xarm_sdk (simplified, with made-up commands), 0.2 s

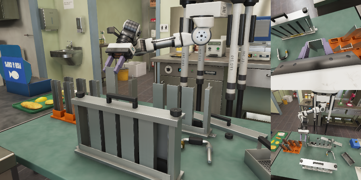R 881 -89 232, 72 11 -68, 13 -99 -2, 42. Base. Camera 1484 522 387, -75 -61 -27, -63 78 -3
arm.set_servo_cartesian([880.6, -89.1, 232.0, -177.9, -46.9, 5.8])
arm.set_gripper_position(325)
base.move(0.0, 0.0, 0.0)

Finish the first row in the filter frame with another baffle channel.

arm.set_servo_cartesian([847.2, -42.4, 231.7, -177.7, -46.7, 5.8])
arm.set_gripper_position(252)
base.move(-0.1, 0.1, 0.0)
